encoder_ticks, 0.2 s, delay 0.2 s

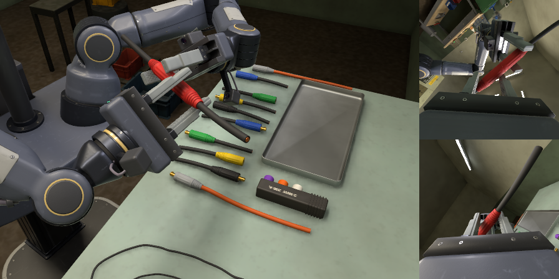R joints 7 32 14 102 91 69 -85, 503 12 340, 18 95 24, 62 7 -78, 40. L joints 53 66 88 104 17 45 50, 429 28 338, -9 -98 19, 77 5 64, 47. Torso joints 479. Camera 776 -342 640, -42 62 -66, 82 57 1
2124,2410,2206,3213,3088,2839,1086,40,2651,2802,3052,3236,2247,2563,2615,47,479

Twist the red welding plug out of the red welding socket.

2124,2422,2206,3209,3086,2845,1052,38,2651,2791,3041,3237,2250,2565,2636,42,479
